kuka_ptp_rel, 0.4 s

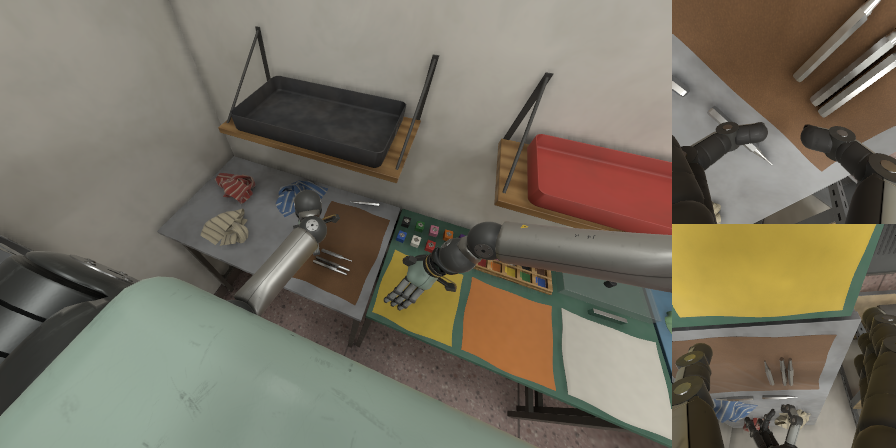R joints 86 26 -125 101 -35 -3 -20, 462 -41 107, 0 34 -94, -100 0 0, 126, tips 0 -75 145, 23 74 147, 0 74 147, -23 74 147. L joints 8 9 -13 93 47 -99 4, 501 277 63, 5 5 -100, -77 -64 -7, 26, tips 0 23 129, 23 -102 129, 0 -21 131, -23 -101 131. Torso joints 829. Base. Head 23 54. Camera 122 28 806, 53 22 -82, 39 -92 0

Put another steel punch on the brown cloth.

L: PTP_REL {A1 1.72, A2 1.15, A3 1.15, A4 -2.68, A5 4.57, A6 -0.70, A7 7.76}
L: GRIP(26.2)
